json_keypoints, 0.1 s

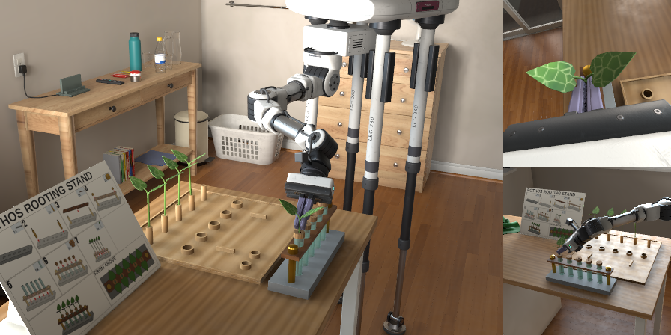R 854 514 158, 68 38 -62, 49 -87 0, 3. Base. Camera 1785 1393 775, -62 -70 -35, -75 66 2
{"arm": {"points": [772.0, 468.7, 232.7, 848.4, 524.4, 157.9, 859.7, 504.0, 157.9]}, "base": [0.0, 0.0, 0.000]}

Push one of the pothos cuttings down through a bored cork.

{"arm": {"points": [771.9, 468.4, 232.8, 844.2, 531.6, 158.0, 863.7, 496.4, 158.0]}, "base": [0.1, 0.2, 0.000]}
